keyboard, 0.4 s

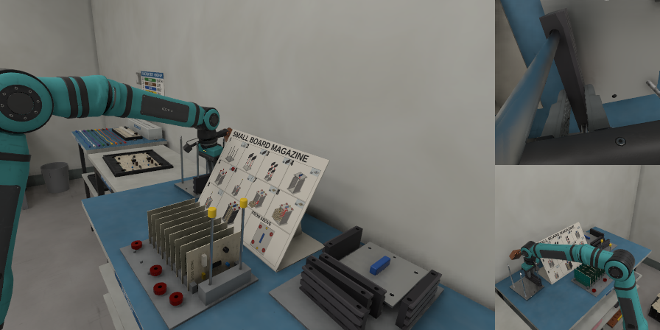R -116 390 1029, 13 99 11, -67 0 74, 20. Base. Camera 463, 1 32 95, 100 -4 0

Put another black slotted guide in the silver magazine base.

> r3 z11
